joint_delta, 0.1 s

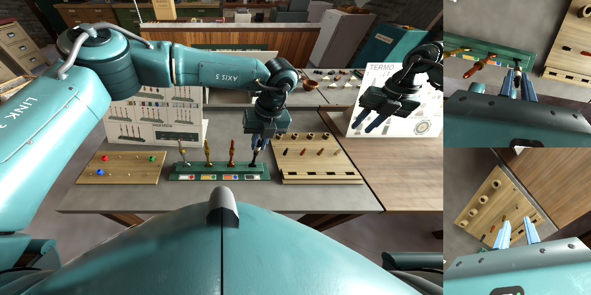R joints 88 69 -83 81 -91 95 -138, 477 -468 160, 0 0 -100, -50 -86 0, 28. L joints 101 -6 -101 80 -77 81 -97, 406 -113 146, 0 0 -100, 0 -100 0, 16. Torso joints 369. Base. Head 0 50. Camera 106 0 492, 64 0 -77, 0 -100 0

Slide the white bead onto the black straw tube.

L500500500500500500500514 B500500500
